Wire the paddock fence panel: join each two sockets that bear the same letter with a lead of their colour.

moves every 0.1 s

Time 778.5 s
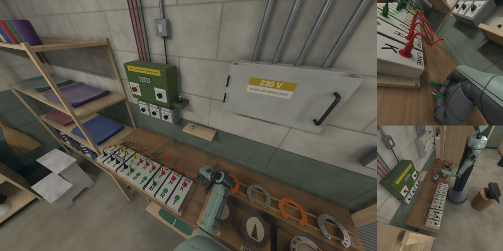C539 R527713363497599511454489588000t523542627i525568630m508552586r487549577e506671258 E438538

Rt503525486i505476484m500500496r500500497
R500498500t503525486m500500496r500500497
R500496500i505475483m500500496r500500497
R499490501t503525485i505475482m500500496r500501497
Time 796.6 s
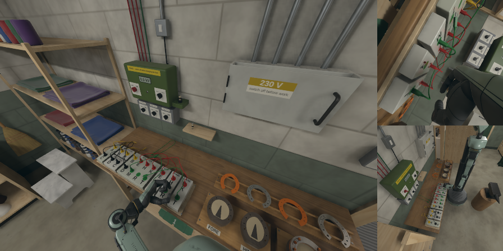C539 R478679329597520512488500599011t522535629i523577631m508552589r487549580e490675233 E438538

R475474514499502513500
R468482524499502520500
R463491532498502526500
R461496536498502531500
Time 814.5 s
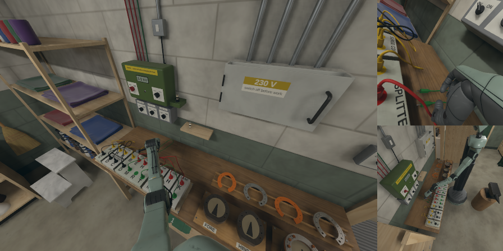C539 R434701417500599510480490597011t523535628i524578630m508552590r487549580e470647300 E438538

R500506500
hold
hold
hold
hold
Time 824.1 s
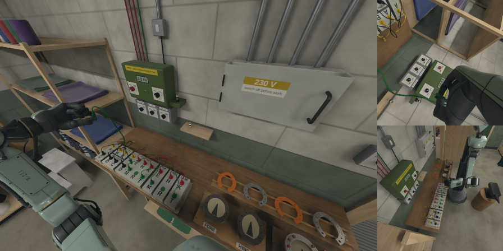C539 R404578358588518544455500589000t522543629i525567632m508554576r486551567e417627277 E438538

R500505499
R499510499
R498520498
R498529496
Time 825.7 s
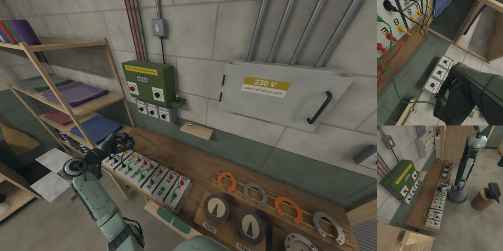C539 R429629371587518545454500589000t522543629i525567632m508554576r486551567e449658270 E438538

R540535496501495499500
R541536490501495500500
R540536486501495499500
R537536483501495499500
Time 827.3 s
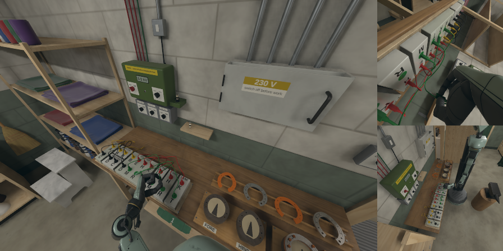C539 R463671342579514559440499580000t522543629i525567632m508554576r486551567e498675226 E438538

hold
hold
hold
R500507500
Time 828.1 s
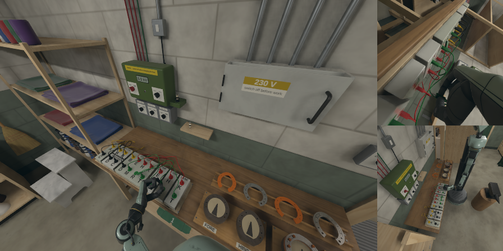C539 R463684341579512560440496580000t522543629i525567632m508554576r486551567e499675224 E438538

R500534500
R500525500501500500500
R500516500
R499508500
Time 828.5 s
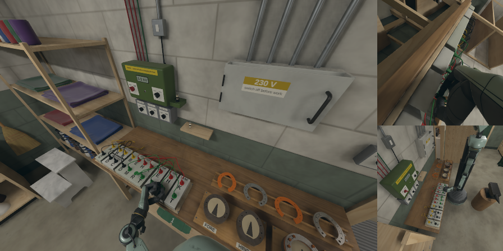C539 R463694341579510560440495580000t522543629i525567632m508554576r486551567e499675225 E438538

R499504500
R500502500
hold
hold
R500503500
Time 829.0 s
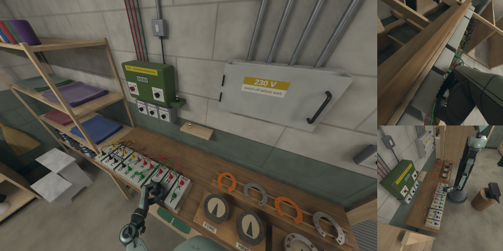C539 R463694342579510560440495580000t522543629i525567632m508554576r486551567e499675225 E438538

R500505500
R500505500
R500505500
hold
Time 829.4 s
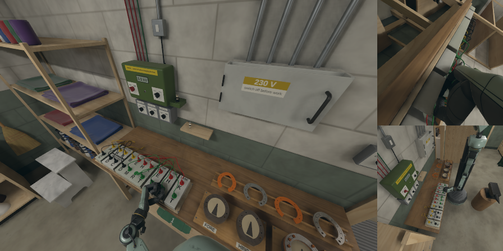C539 R463695342579510560440495580000t522543629i525567633m508554576r486551567e499675225 E438538

hold
hold
R500501500t504523486i505476483
Rt502509496i502490495
R500500500t500499500i500500501
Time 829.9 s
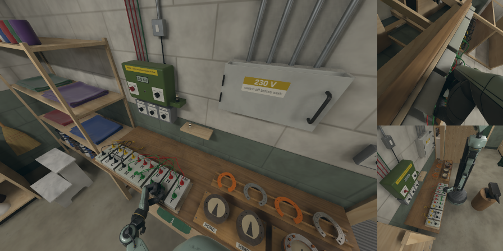C539 R463696342579511560440495580000t521543629i525568633m508554576r486551567e499675225 E438538

Ri500501500
Rt500499500
R501499500i500501499
R501493500496500501500t500497500i500503500
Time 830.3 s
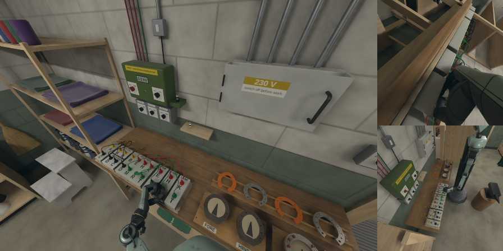C539 R463695341579511560440495580001t521542629i525569633m508554576r486551567e499675225 E438538

R501487500492500503500t500495500i499506499m500499503r500499503
R500484500494500502500m500499507r500498507
R500484500t501499500i500502499m500500507r500498509
R500490501t501502500i500499499m500500507r500498508
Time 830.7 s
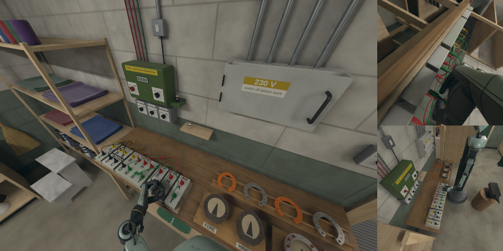C539 R463689341579517559440500580007t522537629i524574632m508553582r487549574e499675225 E438538

Rm500500507r500499505
Rr500500503
hold
Ri500498500m500500502r500500501
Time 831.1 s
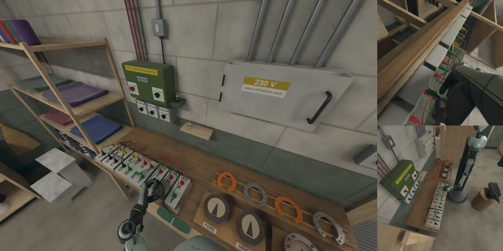C539 R463689342579517559440500580004t522540629i524573631m508553589r487549579e499675225 E438538

R500501500t500504500i501495500
R500502500i501495500
Rt500504500i501494500
R500502500t500504500i500495500
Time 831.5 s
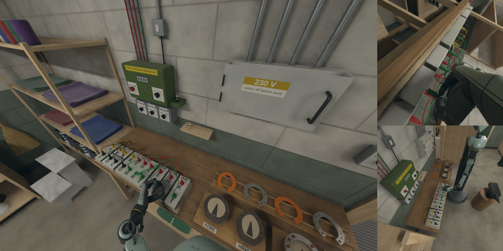C539 R463689342579517559440500580000t522544629i525567631m508552590r487548579e499675225 E438538

R500504500i500495500
R500506500t500504500
R500508500t501503497i501496497m500500499
R501511499t501503497m500500498r500500499
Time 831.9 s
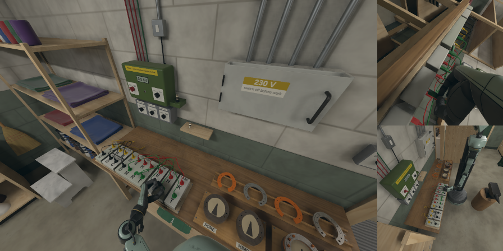C539 R463691342579517559440499580000t522546629i525566632m508553589r487548579e499675225 E438538

R501514499t501505497i502492496m500500497r500500498
R501514500m500500497r500500497
Rt501506497m500500497
Rt501507497i502491496r500501498
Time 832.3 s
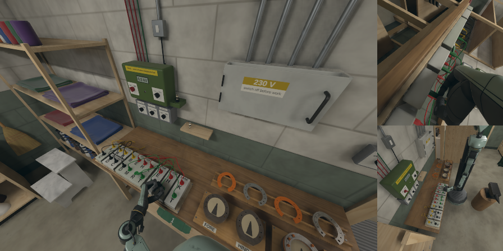C539 R462691342579516560440499580000t522545629i525565632m508553585r487549576e498675226 E438538

Ri502491495
Rt501508496i502490495m500500499r500500498
Rt501507497i501492496r500500499
Rt500502499i500497499r500500501
R502510500t500499500i500501500m500500501r500500501
R502507500
R502504501t500498500
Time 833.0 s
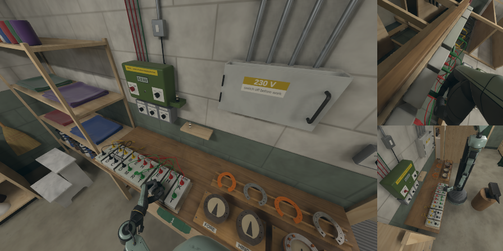C539 R463691342579517559440499580000t522545629i525566632m508553585r487549576e499675225 E438538

R501501501t500498500i500502500
R501498500t500496500i500504500
R501497500t500494500i499510500m500500501r500500501
R500496500t500491500i498511499m500500502r500500502
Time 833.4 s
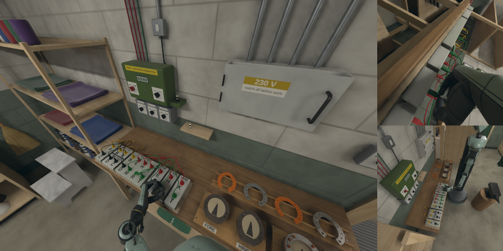C539 R463690341579517559440500580002t522541629i525571632m508553586r487549576e499674224 E438538

R498496498i499507499m500500503r500499503
R495495497t500497500
R492491494m499500502r500500502
R489486492t500501500
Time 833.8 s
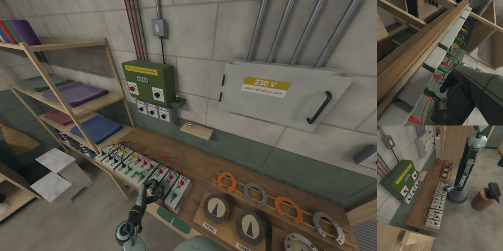C539 R461688340579517559440500580011t522535629i524577631m508553589r487548579e499675225 E438538

R487478492500500501500
R486471494499501503500
R484471500498504507500
R482475508497506512500
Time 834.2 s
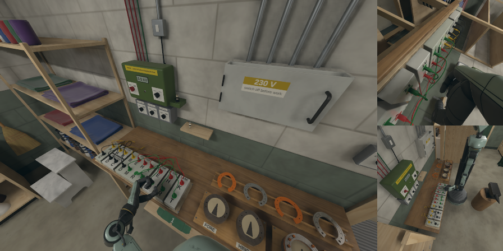C539 R455677338579522557442498581011t522535629i524577631m508553589r487549580e495675229 E438538

R479483518495510518500
R476491525493513524500
R475497529493515528500
R475499530493515531500
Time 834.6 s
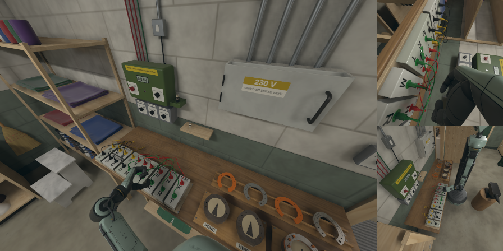C539 R444673347575554539461489591011t522535629i524577631m508553589r487549580e476673245 E438538

R476499530492515532500
R477500530492515531500
R478502529492515530500
R479504527493514529500
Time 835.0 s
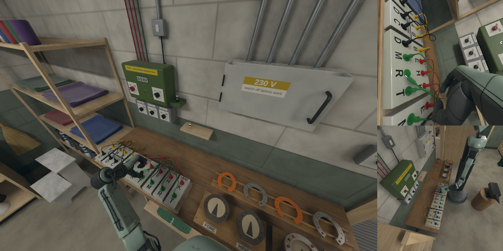C539 R432675359547587515490489599011t522535629i524577631m508553589r487549580e463666264 E438538

R482511522495511524500
R486518516496508517500
R491523508498505511500
R495524502500502506500
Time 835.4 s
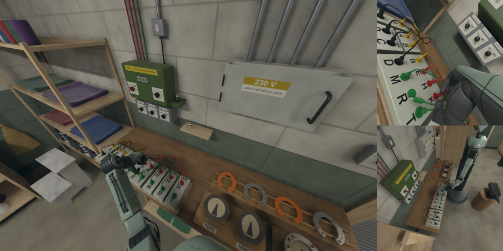C539 R425683366522598503506495600011t522535629i524577631m508553589r487549580e462663271 E438538

R498520498
R499513498
R500507499
hold
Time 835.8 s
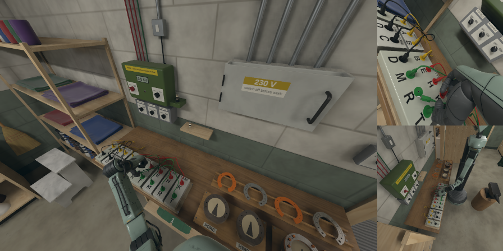C539 R424689366520598504507495600011t522535629i524577631m508553589r487549580e463664269 E438538

hold
hold
R497505499
R494510499
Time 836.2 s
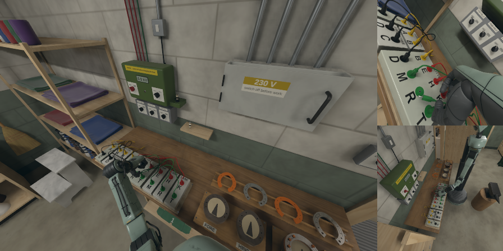C539 R423691365520598504506495600011t522535629i524577631m508553589r487549580e463664269 E438538

R493514498
R493517498
R496515499500499500500
R499511500
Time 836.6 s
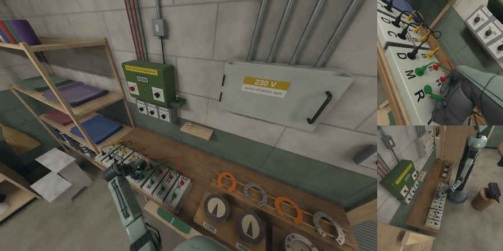C539 R421697365521598504506495600011t522535629i524577631m508553589r487549580e463665267 E438538

R500508500
R500506500
hold
hold
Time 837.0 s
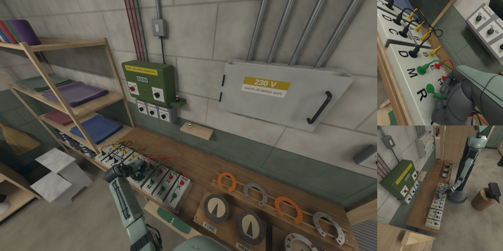C539 R421699365520598504506495600011t522535629i524577631m508553589r487549580e464665267 E438538

hold
Rt500503500i500496500
Rt500504500i500495500
Rt500504500i500495500
Ri500495500
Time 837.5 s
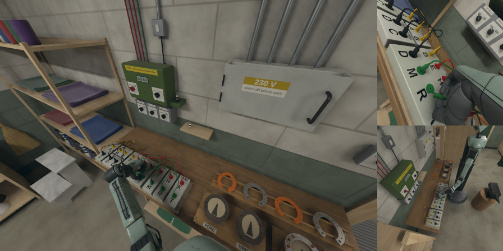C539 R421699365520598504506495600005t522539629i524573631m508553589r487549580e464665267 E438538

Ri501495500
Rt500501500i501495500
Rt500503500i501495500
Rt500503498i500496498
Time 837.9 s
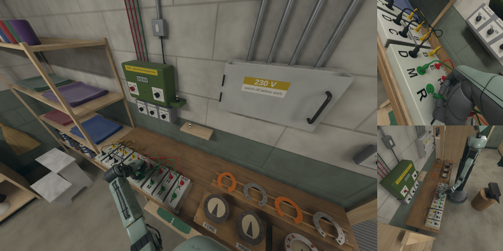C539 R421699365520598504506495600001t522540629i525568632m508553589r487549580e464665267 E438538

Rt500504498i500496498m500500498r500500498
R500499500t501505498i501495497
R500495500i501494497m500500497r500500497
R500490500t500506498
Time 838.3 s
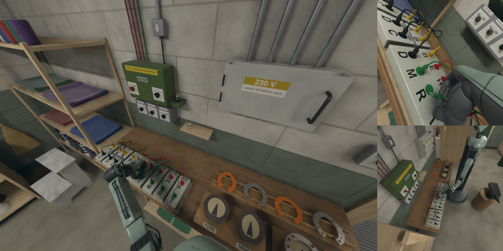C539 R421698365520598504505495600000t523541629i525568631m508553587r487549577e464665267 E438538

R500484500t500507497i501493496m500500498r500500498
R499475500i501492496m500500498r500500498
R499469500500499498500
R498467500502497496500t501508496i502491495
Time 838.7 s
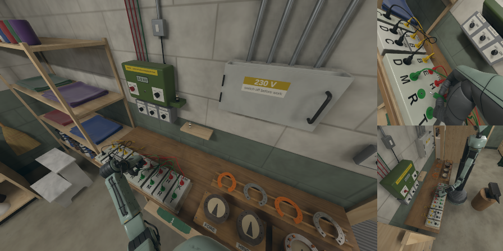C539 R421686365522597505504494600000t522542628i524568631m508553585r487549575e462664269 E438538

R496468500504494492500
R494471500506490487500
R493475500507488483500t501510496i502490494m500500499r500501499
R492479500509486480500
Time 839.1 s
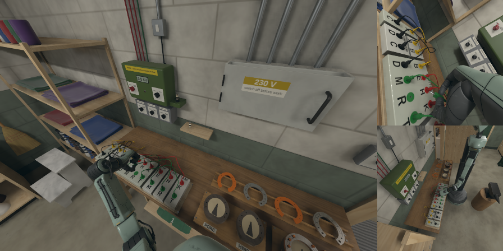C539 R419673366540590519486485598000t523542628i525568631m508553584r487549574e458662269 E438538

R492482500510484479500t501511495i502488493m500500498
R493484499510484478500
R494487499510484479500
R494493500510484479500t501513494i503486492r500500499
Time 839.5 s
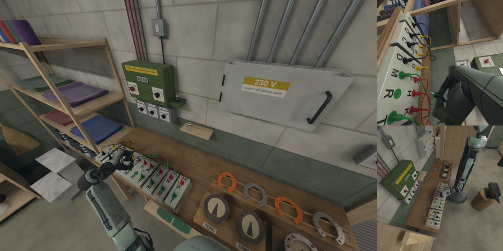C539 R417666367559568544456480588000t523542628i525568632m508553582r487550574e457664264 E438538

R494500500510484479500
R494506500510484479500
R495510500510484479500t502515492m500500499r500500499
R496512499510483479500t504516491i493489492
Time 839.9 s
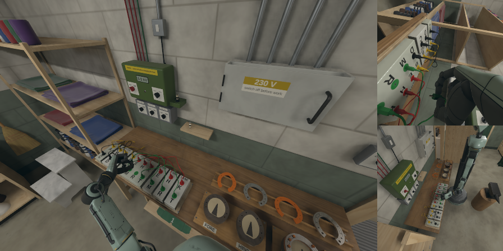C539 R414667368563539568431487571000t520542629i534564630m508553582r487550573e463668256 E438538

R497512499509484481500
R497510500508487484500t506517490i494487492m500500499r500500499
R498507501507490488500
R499505501504493492500t507518489i496485490
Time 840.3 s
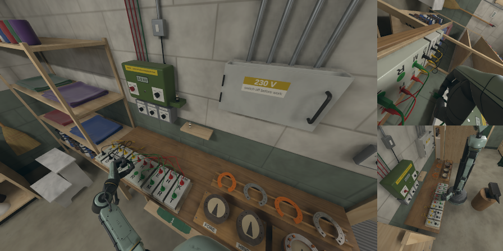C539 R413670368555517582417497556000t522542629i524567632m508553581r487550572e470671250 E438538

R500503500502496495500
hold
Rt504520488i503483488m500500499r500501499
hold
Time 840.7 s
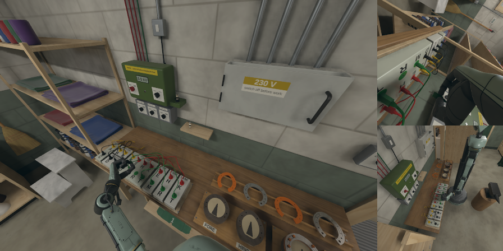C539 R413671369554514583416499554000t523542629i525567632m508553580r487550571e472672249 E438538

Rt504521488i503482488
hold
R500500500t505522487i504481487m500501499r500500499
hold
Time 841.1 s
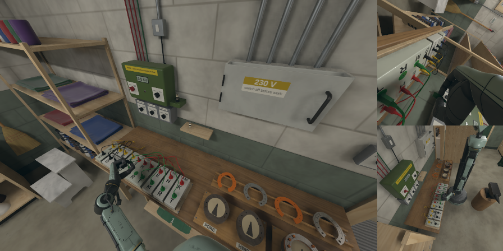C539 R413671369554514583416499554000t523542629i525567632m508553579r487551570e472672249 E438538

hold
Rt505523486i505480486m500500499
Rt505524485i505479485r500500499
hold
R500505500
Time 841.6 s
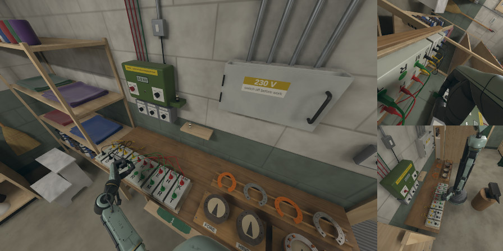C539 R413671369554514583416499554000t523542629i525567632m508553578r487551569e472672249 E438538

R500512500499500499500t505525484i505478484m500500499
R499522500497500498500
R499532500496500499500t505526483i505477483r500501499
R499535500497500499500
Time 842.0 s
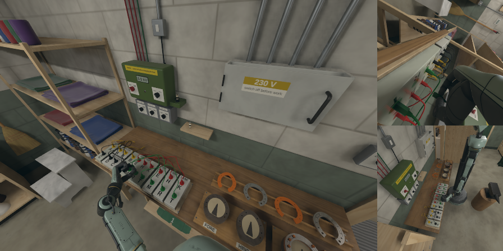C539 R412682369554517582416503555000t523542629i525566632m508553577r487551569e472672249 E438538

R500532500497500499500t505527482i505476482m500500499
R500524500498500499500
R500515500t505528481i505475481
R499508500499500500500
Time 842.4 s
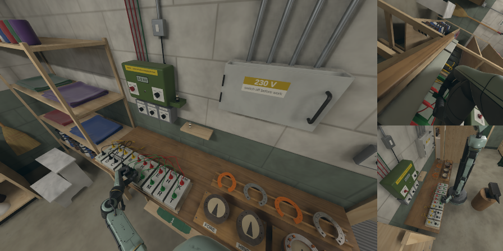C539 R412692369555517582416505555000t523542629i525567632m508553577r487552568e471672249 E438538

R500505500
hold
hold
R500503500
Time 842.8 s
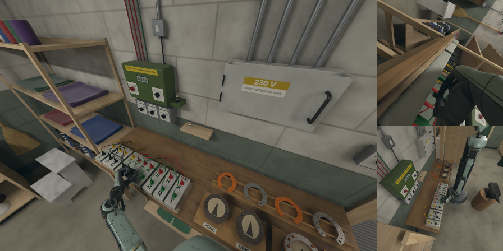C539 R412692369555518582416505555000t523542629i525567632m508553577r487552568e471672250 E438538

R500505500
R500506500
R501506500
hold
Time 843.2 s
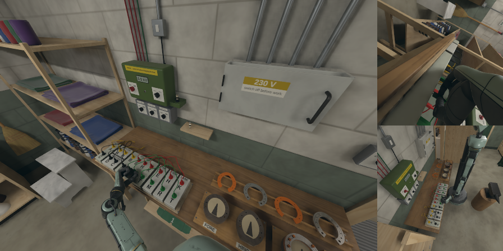C539 R412694369554518582416505555000t523542629i525567632m508553577r487552568e471672250 E438538

hold
Rt503515492i503486492
R500502500t499500500i500499500
R500501500t500499500i501500500
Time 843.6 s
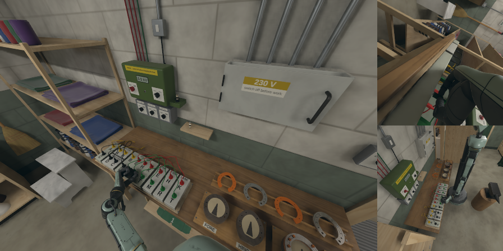C539 R412694369555518582416505555000t522541630i524567632m508553577r487552568e471672250 E438538

Ri501501500
R501500500t501499500i500501500
R501499500i500502500
R501495500502500502500t501495499i499505499m500500501r500500501
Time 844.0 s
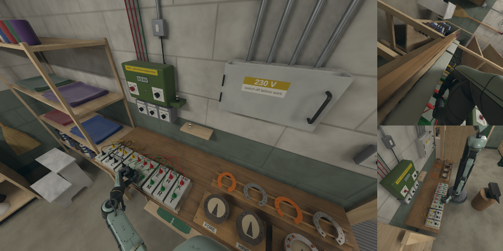C539 R412694369555518582416505555002t523540629i525569632m508553577r487552568e471672250 E438538

R501491500504500504500t500496499i499507498m500499506r500498505
R501489499503500503500t500498500i499504499m500498509r500499506
R501489499t500502500i500501500m500499509r500499506
R500492500t500503500i500499500m500500506r500499506
